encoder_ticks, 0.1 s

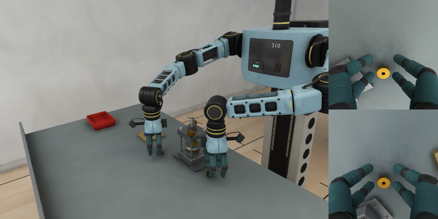R joints 79 10 -91 40 -95 79 -27, 615 -126 28, 0 0 -100, -53 -85 0, 34, tips 19 -25 131, 19 25 131, -19 25 131, -19 -25 131. L joints 77 28 -92 80 -100 80 111, 525 119 27, 0 0 -100, 52 85 0, 35, tips 19 25 131, 19 -26 131, -19 -25 131, -19 25 131. Torso joints 715. Base. Camera 1025 622 530, -49 -79 -37, -83 55 -6
2942,2159,1015,2502,965,2950,1735,34,19,-25,131,19,25,131,-19,25,131,-19,-25,131,2927,2366,1002,2956,909,2961,3316,35,19,25,131,19,-26,131,-19,-25,131,-19,25,131,715,0,0,2048

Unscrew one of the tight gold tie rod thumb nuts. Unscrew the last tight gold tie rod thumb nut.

2986,2190,1029,2564,973,3000,1981,33,19,-25,131,19,25,132,-19,25,131,-19,-25,131,2963,2378,1012,2981,935,2995,3119,34,19,25,131,19,-25,131,-19,-25,131,-19,24,131,715,0,0,2048
